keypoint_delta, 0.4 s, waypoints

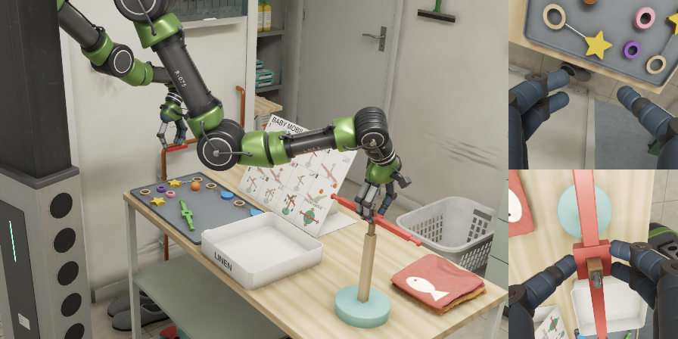R 312 679 1304, -8 100 -4, -80 -9 -60, 28, tips 0 -23 145, 12 22 146, -12 23 146. L -268 799 2039, 0 100 0, -60 0 -80, 45, tips 0 32 145, 12 -30 146, -12 -30 146. Base. Camera 964, 1 40 92, 100 -3 0

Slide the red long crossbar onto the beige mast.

R499536500489499491513502509t500521493i500481493m500482493 L500500500497500497503500504t500500500i500500500m500500500 B500500500
